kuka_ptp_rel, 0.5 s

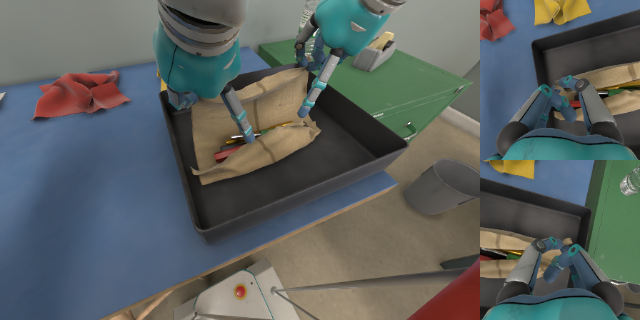R joints 58 75 -81 142 30 -74 -144, 391 -281 109, 58 -1 -81, -45 -84 -31, 0, tips 0 -3 121, -17 0 79, 0 10 124, -98 0 107. L joints 90 4 -92 99 -131 89 57, 387 -81 105, 59 0 -81, 39 -88 28, 0, tips 0 7 122, -17 0 79, 0 -7 121, -98 0 106. Torso joints 466. Base. Head -26 52. Camera 144 -33 253, 56 -27 -78, -44 -90 0

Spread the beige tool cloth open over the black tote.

R: PTP_REL {A1 -28.60, A2 -7.57, A3 28.78, A4 1.64, A5 -6.55, A6 -8.48, A7 -20.66}
L: PTP_REL {A1 1.03, A2 -2.56, A3 -3.54, A4 2.35, A5 -3.01, A6 2.13, A7 0.37}
L: GRIP(0.0)
